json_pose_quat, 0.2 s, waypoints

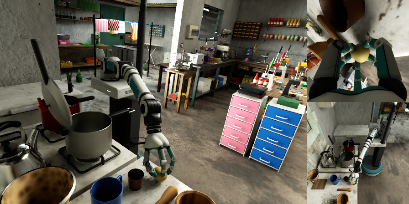R 436 824 42, 28 52 -80, -96 22 -19, 43, tips 0 -24 146, 31 -10 146, 19 28 146, -20 25 146, -23 -7 146. Camera 904 1140 552, -72 -59 -37, -66 75 9
{"arm": {"position": [0.436, 0.824, 0.042], "rotation": [0.290, -0.613, 0.726, 0.117], "gripper": 0.043, "thumb": [0.000, -0.024, 0.146], "index": [0.031, -0.010, 0.146], "middle": [0.019, 0.028, 0.146], "ring": [-0.020, 0.025, 0.146], "little": [-0.023, -0.007, 0.146]}}

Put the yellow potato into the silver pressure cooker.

{"arm": {"position": [0.435, 0.824, 0.082], "rotation": [0.292, -0.612, 0.725, 0.118], "gripper": 0.029, "thumb": [0.000, -0.009, 0.138], "index": [0.010, -0.003, 0.136], "middle": [0.007, 0.009, 0.136], "ring": [-0.005, 0.007, 0.136], "little": [-0.001, -0.001, 0.134]}}
